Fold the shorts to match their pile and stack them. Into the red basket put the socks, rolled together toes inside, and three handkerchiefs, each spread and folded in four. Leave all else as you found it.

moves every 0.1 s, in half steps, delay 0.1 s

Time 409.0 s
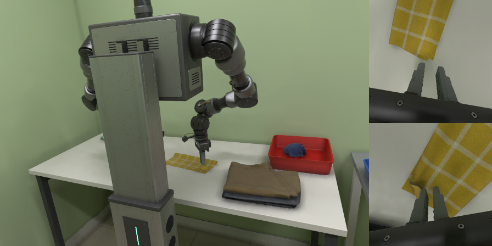C517 R512653551501600497478503598010e565561532 L455645566532590530462541417022e374563581

R500530500
R500528500
R500518500
hold
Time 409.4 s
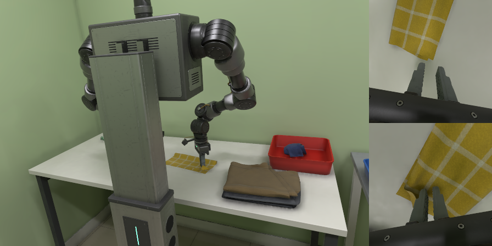C517 R512658551501600497478504598010e563563531 L455645566532590529462541417022e374563581

hold
hold
hold
R502498490500500500518
R504498483
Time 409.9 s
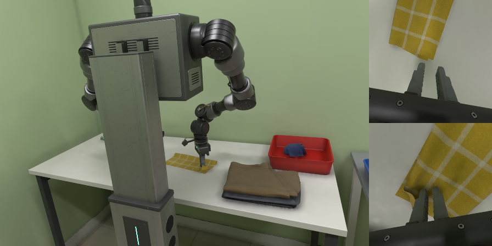C517 R512659551501600497478503598010e562563531 L455645566532590529462541417022e374563581

R503500485
hold
hold
hold
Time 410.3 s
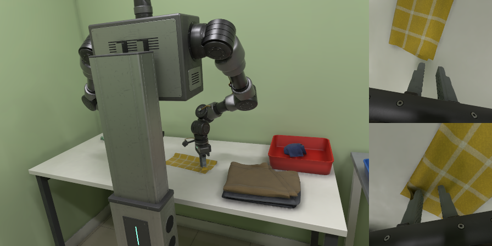C517 R512658549501600497478503598028e564564530 L455645566532590529462541417022e374563581

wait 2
R502498490500500500520
R503498482
R504500483
hold
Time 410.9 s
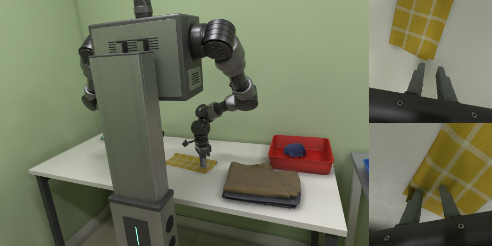C517 R513658547501600497478503598046e565564529 L455645566532590529462541417022e374563581

hold
hold
hold
hold
R500482500
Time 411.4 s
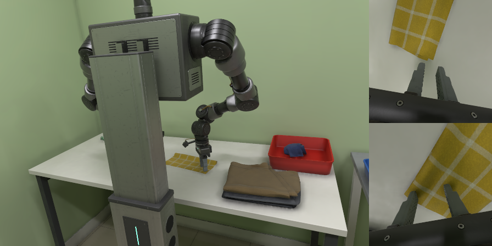C517 R513658546501600497478504598048e565564529 L455645566532590529462541417022e374563581

R500468500
R501470502
hold
hold
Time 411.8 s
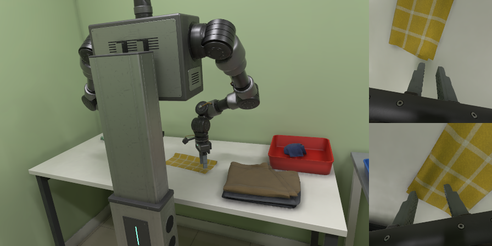C517 R513654546501600497478503598048e566562530 L455645566532590529462541417022e374563581

hold
R500496506499516498492 L506500498497492500518
R499492511499530498500e495494509 L510500497493482498500
R500488516497538497500e493484519 L513500494493478498500
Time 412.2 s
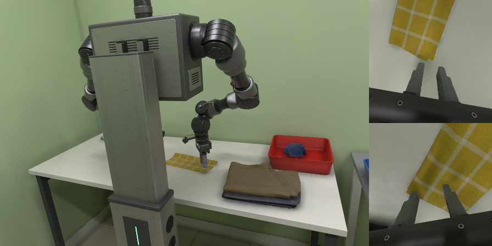C517 R513653547501600496485504599040e566562530 L456645566532590529465540415031e374563581

R501488517497538497500e493476526 L512500495493478498500
R500488516496538498500e492476525 L513500494493478498500
R502488514497540497500e495482519 L512500495493476498500
R502488514497540497500e494484518 L513500494493476498500
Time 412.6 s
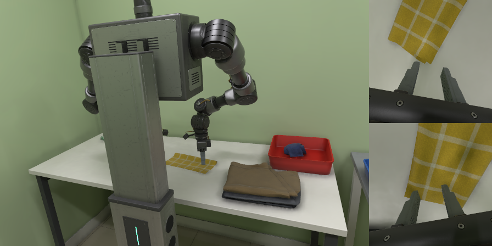C517 R513651550502600494511506599040e564559534 L458645565528591530479536409040e376566578

R500488516497538497500e494480521 L513500494493478498500
R500488516496538498500e492476522 L513498494493478498500
R500488516496538498500e492476522 L512500495493478498500
R500488516497540497500e493482516 L513500494493478498500
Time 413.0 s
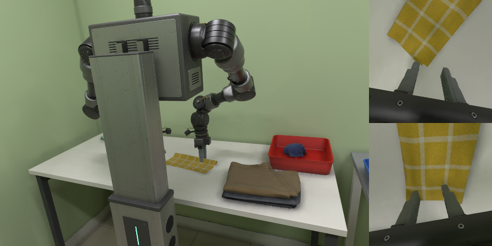C517 R513649553501600491537508593040e563555538 L460645564525592529494532405040e377572572

R500488516497538497500e494482515 L513500494493478498500
R500488516497538497500e494482515 L513498494493476498500
R502488514497538497500e496486514 L513500494493476498500
R502488514497538497500e496490508 L513500494493478498500e511532451
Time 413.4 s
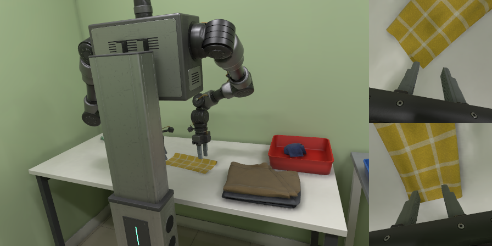C517 R513646557501599489563508577040e562550542 L463645563522593528512526404040e378580560

R500488516496540498500e495488509 L515500496495478497500e514526454
R497492518496540498500e490484513 L517498496495478497500e518524453
R495498519497538497500 L518500493493476498500e522528448
R493500519497538497500 L518500493493476498500e524526451
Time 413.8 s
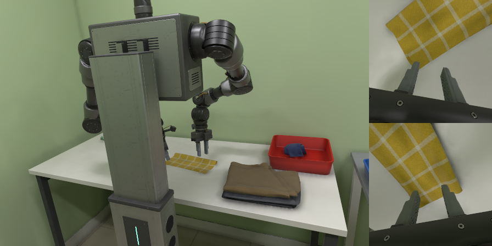C517 R513645560499599487580508560040e561549544 L466645562520594527525522406040e380584552

R494500518497540497500 L519502495493476498500e525522455
R494500518497540497500 L519502495493478498500
R493500519497538497500 L520500493493478498500
R493500519497538497500e484496509 L519500495493478498500
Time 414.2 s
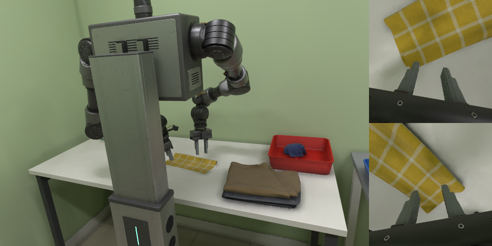C517 R511645564498599485594507533040e558549544 L470645560516595525541516410040e386590541

R491500518497538497500e485488513 L519500495493478498500
R493500519497540497500 L519502495493478498500
R493498519497540497500 L520502493493476498500
R493498519496540498500 L522502495495476497500
